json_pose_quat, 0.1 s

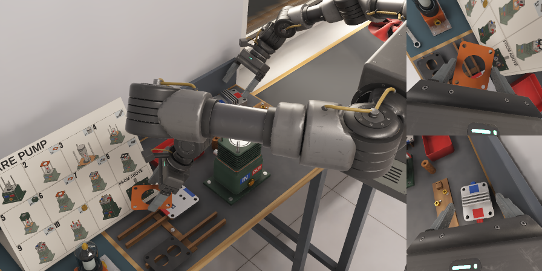R 670 -253 67, 22 68 -70, 95 -31 0, 94. L 536 311 121, 37 34 -86, 66 -75 0, 81. Camera -101 934 1128, 45 -59 -67, -79 -61 0
{"right": {"position": [0.670, -0.253, 0.067], "rotation": [0.227, -0.745, -0.544, -0.312], "gripper": 0.094}, "left": {"position": [0.536, 0.311, 0.121], "rotation": [0.093, -0.903, -0.343, -0.243], "gripper": 0.081}}

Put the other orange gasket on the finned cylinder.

{"right": {"position": [0.671, -0.253, 0.067], "rotation": [0.226, -0.746, -0.544, -0.311]}, "left": {"position": [0.522, 0.270, 0.162], "rotation": [0.043, -0.953, -0.156, -0.256], "gripper": 0.077}}
